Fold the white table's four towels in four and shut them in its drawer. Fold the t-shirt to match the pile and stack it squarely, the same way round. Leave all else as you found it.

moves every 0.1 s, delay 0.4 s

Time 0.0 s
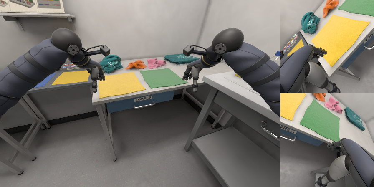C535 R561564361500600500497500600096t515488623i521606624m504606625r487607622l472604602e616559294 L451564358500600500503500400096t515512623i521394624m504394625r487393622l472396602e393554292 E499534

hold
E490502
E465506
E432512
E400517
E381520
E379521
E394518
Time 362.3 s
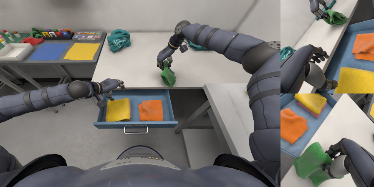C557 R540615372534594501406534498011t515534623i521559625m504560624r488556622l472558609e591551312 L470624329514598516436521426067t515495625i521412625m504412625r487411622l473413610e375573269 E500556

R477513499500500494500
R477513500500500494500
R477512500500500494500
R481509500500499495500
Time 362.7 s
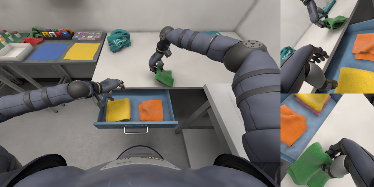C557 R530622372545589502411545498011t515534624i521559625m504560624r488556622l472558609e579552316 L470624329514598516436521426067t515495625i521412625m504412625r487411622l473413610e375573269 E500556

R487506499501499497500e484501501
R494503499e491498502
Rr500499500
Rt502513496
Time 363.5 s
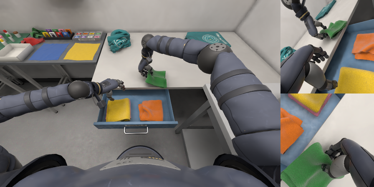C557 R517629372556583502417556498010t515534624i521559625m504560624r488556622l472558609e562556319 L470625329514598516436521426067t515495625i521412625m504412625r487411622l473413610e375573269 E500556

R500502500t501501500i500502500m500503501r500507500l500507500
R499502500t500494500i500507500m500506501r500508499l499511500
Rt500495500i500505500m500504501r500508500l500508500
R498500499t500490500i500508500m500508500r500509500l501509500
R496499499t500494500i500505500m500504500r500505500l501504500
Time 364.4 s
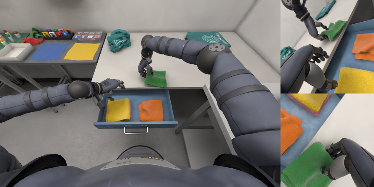C557 R516630372556583502417556498027t515526624i521568625m504568625r488567622l472569609e561556319 L470625329514598516436521426067t515495625i521412625m504412625r487411622l473413610e375573269 E500556

R489489498t500493500i500507500m500506500r500507500l500507500
R489485497t500497500i500503500m500503500r500503500l500503500
R491479495t501493500i500506500m500507500r500506500l500506500
R493477495
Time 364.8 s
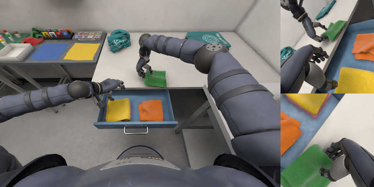C557 R513628372556583502417556498038t515521624i521573625m504574625r488574622l473576609e559556319 L470625329514598516436521426067t515495625i521412625m504412625r487411622l473413610e375573269 E500556

R497485497
Rm500501500
hold
hold
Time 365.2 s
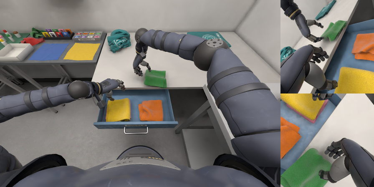C557 R509620370556583503417556498050t515514624i521579626m504580625r488580622l472582610e557553319 L470625329514598516436521426067t515495625i521412625m504412625r487411622l473413610e375573269 E500556

R501499499500503502500
R503497499501507504500t500501500
R505496499502510507500e521494499
R506496498503512508500
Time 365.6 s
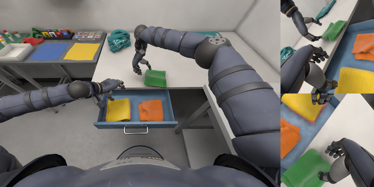C557 R508618370556583503417556498055t515512624i521581625m504582625r488582622l473584609e557551319 L470625329514598516436521426067t515495625i521412625m504412625r487411622l473413610e375573269 E500556

R507496498503513509500
R507496498503513510500m500499500
R507496497503513510500
R507497497503513509500r500499500
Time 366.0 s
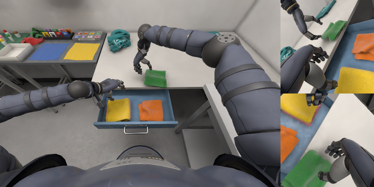C557 R509617369549587498413549509055t515512624i521581625m504582625r488582622l473584609e562549319 L470624329514598516436521426067t515495625i521412625m504412625r487411622l473413610e375573269 E500556

R507498497503512509500
R506498496503512509500
R507498496503513509500e524496492
R507499496503513509500t500502500i500499500l500499500
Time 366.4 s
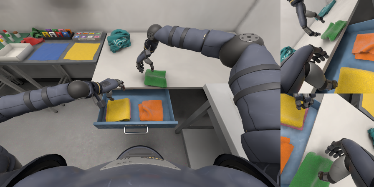C557 R512615368535593494411536528054t515512624i521581625m504581625r488582622l473584609e575548317 L470624329514598516436521426067t515495625i521412625m504412625r487411622l473413610e375573269 E500556

R508499496503513509500t500501500
R507499496503513509500
R507500495504512508500
R507500494506512507500m500499500
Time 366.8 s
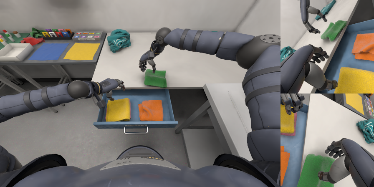C557 R514614367521598493414522547054t515512624i521581625m504581625r488581622l473584609e587547314 L470624329514598516436521426067t515495625i521412625m504412625r487411622l473413610e375573269 E500556

R508500493507513506500
R508501492508512505500
R508502491508512505500
R508502490508512505500t500501500i500499500r500499500l500499500
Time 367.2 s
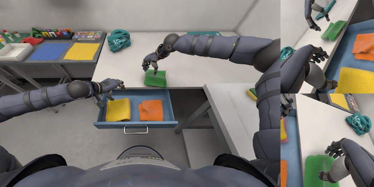C557 R517614365507600496423508563053t516513624i521580625m504581625r488581622l473583609e596547310 L470624329514598516436521426067t515495625i521412625m504412625r487411622l473413610e375573269 E500556

R508503490509513505500e515511490
R508503490509513505500
R507503490509512505500
R507504490509512505500t499501500i500499500
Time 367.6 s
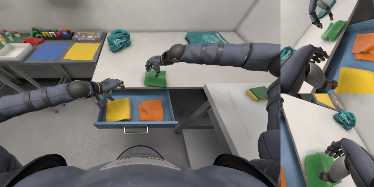C557 R520615362499600508436493577052t516513624i521580625m504580625r488581622l473583609e605547305 L470624329514598516436521426067t515495625i521412625m504412625r487411622l473413610e375573269 E500556

R507504491509512505500m500499500
R506504492509513505500
R505505493509513505500
R504505494509512505500m500499500r500499500
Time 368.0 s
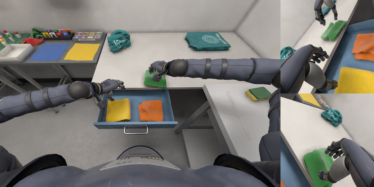C557 R523617358494597522453478585051t516514624i521580626m504580625r488580622l473582609e611555300 L470625329514598516436521426067t515495625i521412625m504412625r487411622l473413610e375573269 E500556

R503506495509512504500e496519500
R501507496509512504500e492519503
R498510498510512503500e487523505
R497514499511512501500e482525507
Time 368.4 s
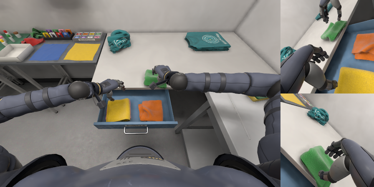C557 R526619355492593536472463589050t515515624i521579626m504579625r488580622l473582609e614565297 L470625329514598516436521426067t515495625i521412625m504412625r487411622l473413610e375573269 E500556

R496520500511512500500
R495524500511511500500
R496529501510510500500
R497531502508508500500e477527501
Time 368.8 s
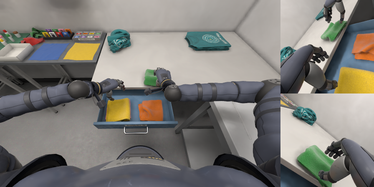C557 R526622354495585553493447585049t515515624i521579626m504579625r488579622l473582609e609576298 L470624329514598516436521426067t515495625i521412625m504412625r487411622l473413610e375573269 E500556

R499529502505505500500e483519500
R500523502503502499500e490512498
R500513502
R500504501
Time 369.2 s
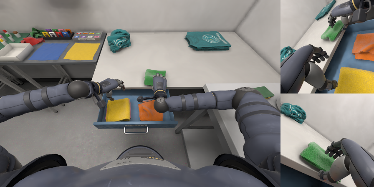C557 R525632355503577564504436577049t515515624i521579626m504579625r488579622l473582609e601586299 L470624329514598516436521426067t515495625i521412625m504412625r487411622l473413610e375573269 E500556

hold
hold
hold
R500502498501500500500r500497500l500497500
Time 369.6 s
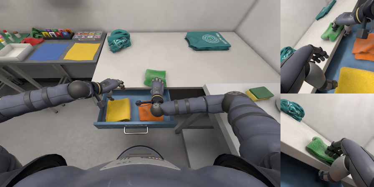C557 R524640356506574567506433574049t515515624i521579626m504579625r488579622l473582609e596592299 L470624329514598516436521426067t515495625i521412625m504412625r487411622l473413610e375573269 E500556

R500502497t501505500i500497500m500498500r500494500l500494500
R500502496502500500500t500503500m500497500r500498500l500498500
R501501495502500500500t500504500m500498500r500496500l500496500
R501501493503500500500i500496500m500496500r500499500l500500499
R500501493504500500500t500503500i500497500m500498500r500495500l500496500
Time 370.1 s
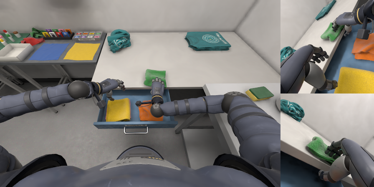C557 R525640355506574568506432573050t515515624i521580626m504579626r488578622l473580609e596593298 L470624329514598516436521426067t515495625i521412625m504412625r487411622l473413610e375573269 E500556

R500501493503500500500t500507499i499495499m500497499
R500500494502500500500t500499500i500498499l500497500
Rt500503500i500496500m500497500r500496499l500497500
R500500498t500499500m500497500r500499499l500500499
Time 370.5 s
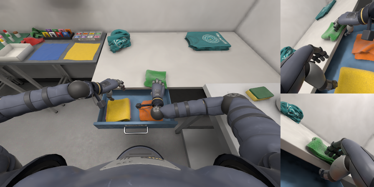C557 R525640353506570571506429570043t515519624i521577626m504577626r488576622l472576609e596594297 L470624329514598516436521426067t515495625i521412625m504412625r487411622l473413610e375573269 E500556

Rt500502500i500499500m500499500r500498500l500499500
Rt501508499i500496499m500498499r500497500l500499500
Rt500501500i500498500m500499500l500498500
Rt500504500i500495500m500498500r500497500l500498500
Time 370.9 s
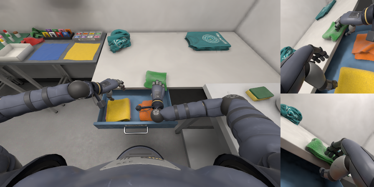C557 R525640352506568573506427568038t515522624i521575625m504575625r488572622l472573609e596595297 L470624329514598516436521426067t515495625i521412625m504412625r487411622l473413610e375573269 E500556

Rt499496501i500498500m500497500r500501500l500502500
R500500501m500497500
R501499505m500497500
R501497508t500499500i500497500m500496500r500499500l500499500
R500495509499500500500t500505499m500499500r500496500l500496500
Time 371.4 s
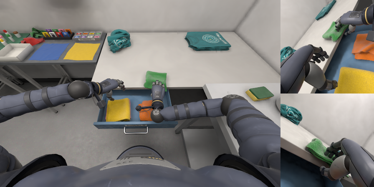C557 R525640351506568573506427568033t515526624i521573626m504574625r488571622l472571609e596595297 L470624329514598516436521426067t515495625i521412625m504412625r487411622l473413610e375573269 E500556

R500494507498500500500t500503500i500497500m500497500r500497500l500497500
R500494504497500500500t500503500i500499500m500499500r500495500l500496500e502492505
R500494502496500500500t501506499i500497499m500498499l500497500
R500494500496500501500t500499500i500499500m500499500r500496500l500496500
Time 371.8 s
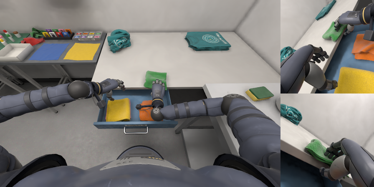C557 R525639353506569572506427568033t515523624i521571625m504571625r488571622l472573609e596595297 L470624329514598516436521426067t515495625i521412625m504412625r487411622l473413610e375573269 E500556

R500494500496500501500t500504499i500497500m500499500
R500496500495500500500t500507498i499496499m500498499
R500497499495500500500t501513497i499493499m500496499r500499500
R500498499495500501500r500499500l500499500
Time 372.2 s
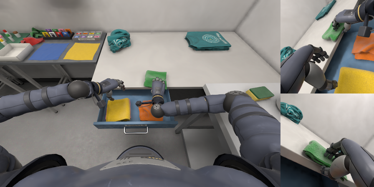C557 R525636355506572569506431572025t515529624i521568625m504569625r488566622l472568609e597592299 L470624329514598516436521426067t515495625i521412625m504412625r487411622l473413610e375573269 E500556

R500498499496500501500i500496499m500497500l500498500
R500497499t500504499i500497499m500497500r500497500l500497500
Rt500504499i500496499m500497500
R499498500l500498500
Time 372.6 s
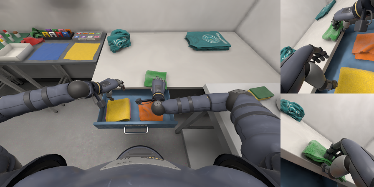C557 R525635354505577563507436577013t516537622i520563624m504566624r488564622l472566609e598590299 L470624329514598516436521426067t515495625i521412625m504412625r487411622l473413610e375573269 E500556

R499498500r500498500l500498500
Rt500504499i500496499m500498499
Rm500498500r500498500l501498500
hold
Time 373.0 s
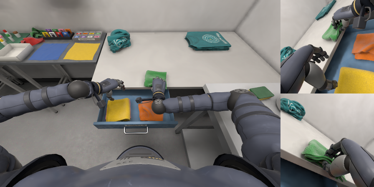C557 R525634354505579561507438578006t516541621i520561624m504563624r488561622l472563609e599589299 L470624329514598516436521426067t515495625i521412625m504412625r487411622l473413610e375573269 E500556

Rt500504499i500495499m500498500
Rr500499500l500499500
hold
R501500501t500501500i500497499m500499500r500501500l500501500
R501500502501500500500t499493501i500502500m500503500r500506500l500506500
R501501502502500500500t499486503i500507501m500506501r500510500l500509500
R500504500503500499500i500506501m500505501r500507500l500507500
R500505499503500499500t500487502i500509501m500507501r500508500l500508500
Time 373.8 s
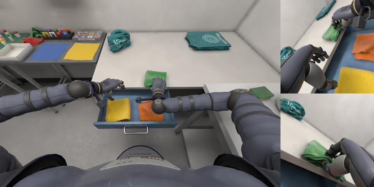C557 R525634354505579562507438578005t516541622i521560625m504561625r488558622l473560609e598589299 L470624329514598516436521426067t515495625i521412625m504412625r487411622l473413610e375573269 E500556

R500506500502500500500t500495500i500503500m500503500r500503500l500503500
R501507501502500500500t500493500i500507500m500507500r500507500l500507500
R501507502502500500500t500499500i500501500m500502500r500502500l500502500
R500506503t500493500i500507500m500507500r500507500l500507500e497501501
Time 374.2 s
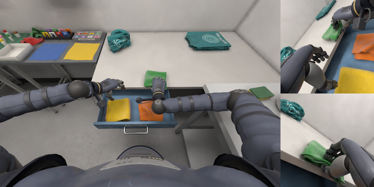C557 R525634355505577564507436577021t515530624i521566625m504566625r488566622l473568609e598590299 L470624329514598516436521426067t515495625i521412625m504412625r487411622l473413610e375573269 E500556

R500506503t500497500i500502500m500502500r500502500l500503500e497499502
R500507503t500494500i500505500m500505500r500505500l500506500
R500507502501500500500t500498500i500501500m500501500r500501500l500501500
R500505499503500500500t500499500i500501500m500501500
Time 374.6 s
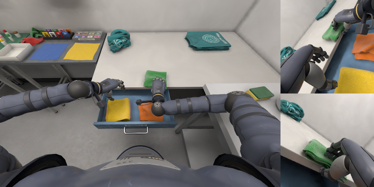C557 R525637355505575566507434575035t515522625i521572626m504572626r488573622l473574609e597592298 L470624329514598516436521426067t515495625i521412625m504412625r487411622l473413610e375573269 E500556

R500503497504500499500t500503500i500499500r500496500l500496500
R500503496506500499500t501507499i500497499m500498499r500493500l500494500
R500503496507500499500t500503500i500496500m500496500r500497500l500497500
R500502496508500499500t500503500i500497500m500498500r500496500l500497500
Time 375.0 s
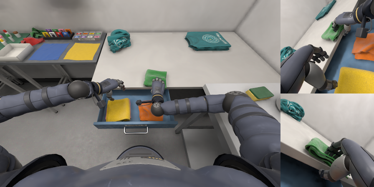C557 R525640356505574567506433574044t515517625i521576626m504576625r488577622l472579609e596592298 L470624329514598516436521426067t515495625i521412625m504412625r487411622l473413610e375573269 E500556

R500502495509500499500t500506499i500496500m500498500l500498500
R500503495510500499500t500499500i500499500m500499500
R500503496510500499500t500504499i500496499m500497499r500496499l500497500
R499502497506500500500t500498501i500497500m500497500r500500499l500501500e495503501
